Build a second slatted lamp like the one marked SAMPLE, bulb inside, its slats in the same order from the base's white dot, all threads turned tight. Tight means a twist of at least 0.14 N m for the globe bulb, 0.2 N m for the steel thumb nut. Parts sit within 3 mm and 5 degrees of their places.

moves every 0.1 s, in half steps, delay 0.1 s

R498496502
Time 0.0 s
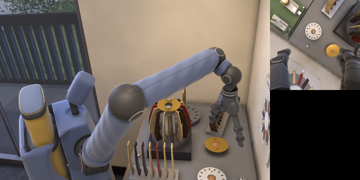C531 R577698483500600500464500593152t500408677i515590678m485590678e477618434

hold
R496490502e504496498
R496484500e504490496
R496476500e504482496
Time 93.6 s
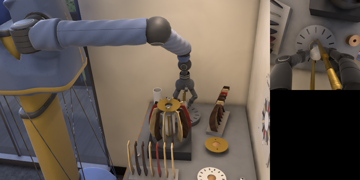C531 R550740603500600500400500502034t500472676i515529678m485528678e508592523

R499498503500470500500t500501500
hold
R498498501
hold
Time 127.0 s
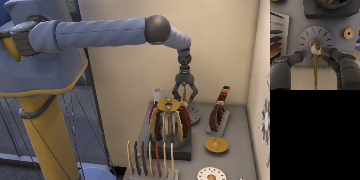C531 R550730603500600500404500527046t500465677i515534678m485533678e508589518

R499420503
R495400504
R487388511
R471396521e490436497
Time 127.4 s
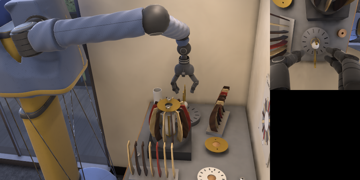C531 R550712603500600501404500527064t500456677i515543678m485542678e506578516

R443430543m500501500e496458514
R419476565e504490530
R409514574498498501500e510518541
R409534572e512532547
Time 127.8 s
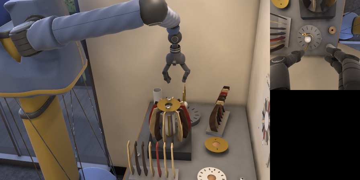C531 R536701613500600501404500527066t500455677i515543678m485543678e505569518

R410544570501498502500e512540553
R411548567501496502500
R419552560
R433554551
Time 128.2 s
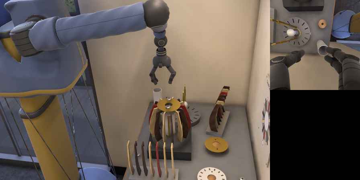C531 R518711627500600500403500525066t500455677i515544678m485543678e508576529

R462546530
R487538511
R499522503
hold
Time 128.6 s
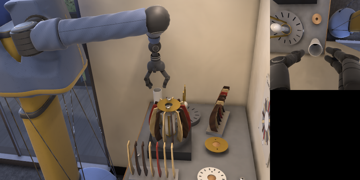C531 R511721633500600500403500525066t500455677i515544678m485543678e509584536

hold
hold
R498514501
R497534499e501522504
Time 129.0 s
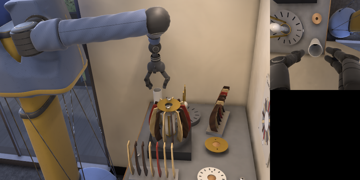C531 R511721633500600501403500525066t500455677i515544678m485543678e509585536

R497550499
R498554501
R498548501
R499530503
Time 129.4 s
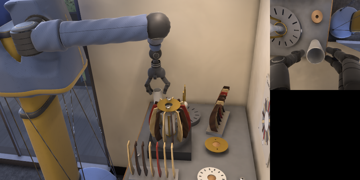C531 R511732632499600500403499525066t500455677i515544678m485543678e509592538

R496514501
R498504501
hold
hold
hold
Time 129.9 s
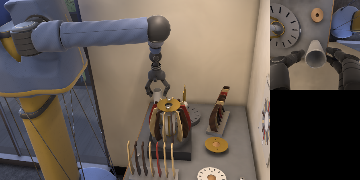C531 R511735632500600501403500525066t500455677i515544678m485543678e509595538

hold
Rt500508500i500491500m500491500
Rt500512500i500488500m500488500
Rt500508500i500493500m500493500
Rt500508499i500493499m500494499
Rt500518494i500487496m500486496
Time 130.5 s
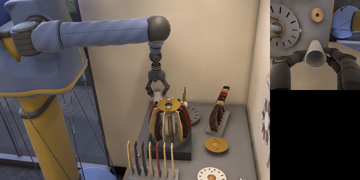C531 R511735632500600501403500525050t500463677i515535679m485535678e510595538

Rt500528490i500478493m500478493
Rm500478493
Rt500528491i500478494m500477494
R497488503t500527491
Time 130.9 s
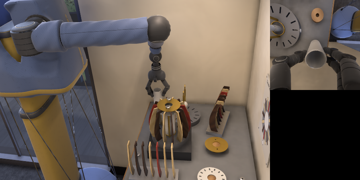C531 R511736632500600501403500525046t500466676i515534678m485534678e510595538

R497474503
R498464501
R498464501
R499474503t500526491i500479494m500478494
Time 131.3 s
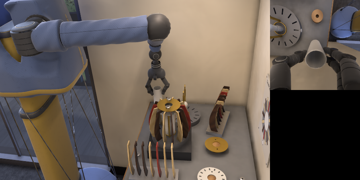C531 R511731632500600501403500525046t500466676i515534678m485534678e509592537

R499488503
hold
Rt500526492
hold
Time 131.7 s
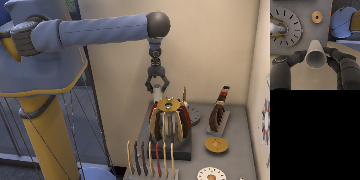C531 R511728632500600501403500525046t500466676i515534678m485534678e509591537

R498484501e499488498
R498462501e499472496
R499432503e497454492
R498404501e495434485
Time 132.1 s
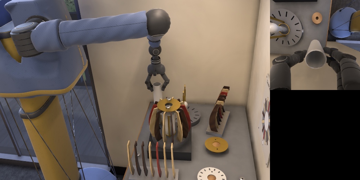C531 R511723632500600501403500525046t500466676i515534678m485534678e509587536

R508388493
R525384481t500525492i500480495m500479494
R547390464
R564404452501502502500
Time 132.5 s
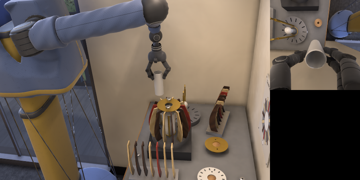C531 R515700629500600501403500525046t500466676i515534678m485534678e507572531

R577418441e482446443
R584424439e481448452
R584430439e483458457
R584434439500502500500e483462464
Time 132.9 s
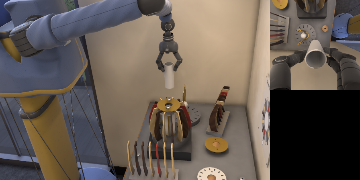C531 R532683616499600501403499526046t500466676i515534678m485534678e503559519

R579444442
R569464448
R547494464
R523520486
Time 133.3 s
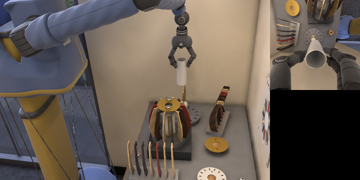C531 R548673604499600502404498527046t500466676i515534678m485534678e500552511

R503526501
R496514506
R497500503
hold
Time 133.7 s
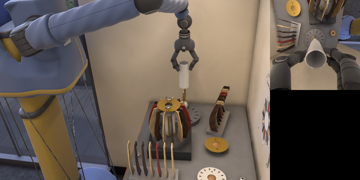C531 R550678603499600501404499527046t500466676i515534678m485534678e501555511

hold
R497516503
R498534505
R498554507
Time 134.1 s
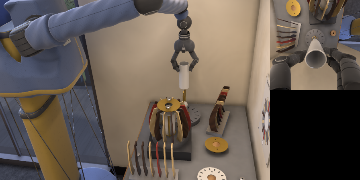C531 R550680602499600501404499527046t500466676i515534678m485534678e501556511

R499566504
R499572503e513544512
R497572503
R497570503
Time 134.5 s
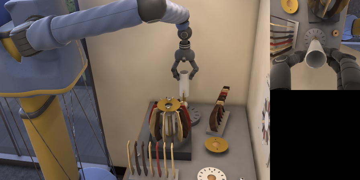C531 R550695603499600501404499527046t500466676i515534678m485534678e504564513

R497574503
R499572503
R497572503
R497564503
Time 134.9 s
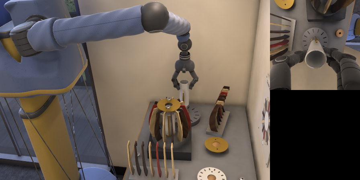C531 R550711603499600501404499526046t500466676i515534678m485534678e506575515

R498556501
R498544501e505530513
R499530503
R497514503
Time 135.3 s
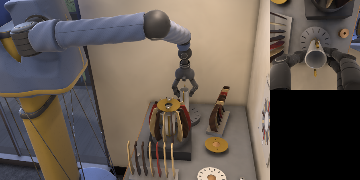C531 R550723603499600501404499527046t500466676i515534678m485534678e507584517

hold
hold
hold
R498498501
R497502499
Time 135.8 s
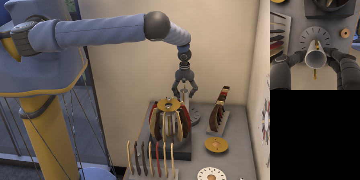C531 R550724603499600501404499527046t500466676i515534678m485534678e507585517

R497504499
R498506501
R499506503
R499508503
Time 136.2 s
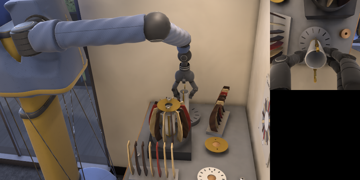C531 R550726603499600502404499527046t500466676i515534678m485534678e507586517

R499508503
R499508503
R499508503
R496506501
